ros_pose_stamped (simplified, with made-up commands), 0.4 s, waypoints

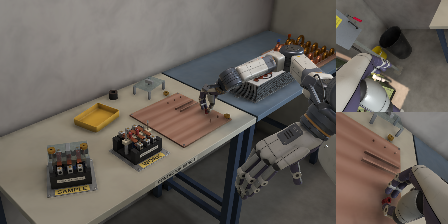R 396 -551 28, 2 -5 -100, 35 -94 6, 18, tips 15 31 124, 24 63 125, 6 64 125, -10 40 65, -22 39 59. L 527 337 390, 0 0 -100, -100 0 0, 96, tips 15 12 123, 21 -106 124, 4 -106 125, -13 -107 122, -28 -104 102. Base. Camera 836 896 904, -16 -84 -51, -99 17 3
right_pose: {position: {x: 0.3961, y: -0.5512, z: 0.0279}, orientation: {x: 0.984, y: 0.178, z: 0.003, w: 0.028}}
right_gripper: {position: 0.0175}
right_thumb: {thumb_x: 0.0154, thumb_y: 0.0310, thumb_z: 0.1240}
right_index: {index_x: 0.0237, index_y: 0.0634, index_z: 0.1251}
right_middle: {middle_x: 0.0062, middle_y: 0.0636, middle_z: 0.1252}
right_ring: {ring_x: -0.0097, ring_y: 0.0405, ring_z: 0.0652}
right_little: {little_x: -0.0215, little_y: 0.0393, little_z: 0.0589}
left_pose: {position: {x: 0.5268, y: 0.3369, z: 0.3900}, orientation: {x: 0.707, y: -0.707, z: 0.000, w: 0.001}}
left_gripper: {position: 0.0960}
left_thumb: {thumb_x: 0.0151, thumb_y: 0.0120, thumb_z: 0.1231}
left_index: {index_x: 0.0211, index_y: -0.1057, index_z: 0.1242}
left_middle: {middle_x: 0.0040, middle_y: -0.1062, middle_z: 0.1253}
left_ring: {ring_x: -0.0125, ring_y: -0.1069, ring_z: 0.1215}
left_little: {little_x: -0.0281, little_y: -0.1044, little_z: 0.1022}
base: {forward: 0.0000, left: 0.0000, turn_left: 0.000}

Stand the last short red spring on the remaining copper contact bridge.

right_pose: {position: {x: 0.3961, y: -0.5511, z: 0.0178}, orientation: {x: 0.984, y: 0.178, z: 0.005, w: 0.024}}
right_gripper: {position: 0.0114}
right_thumb: {thumb_x: 0.0153, thumb_y: 0.0355, thumb_z: 0.1228}
right_index: {index_x: 0.0237, index_y: 0.0616, index_z: 0.1242}
right_middle: {middle_x: 0.0066, middle_y: 0.0604, middle_z: 0.1239}
right_ring: {ring_x: -0.0097, ring_y: 0.0399, ring_z: 0.0627}
right_little: {little_x: -0.0211, little_y: 0.0393, little_z: 0.0564}
left_pose: {position: {x: 0.5266, y: 0.3368, z: 0.3900}, orientation: {x: 0.707, y: -0.707, z: 0.000, w: 0.000}}
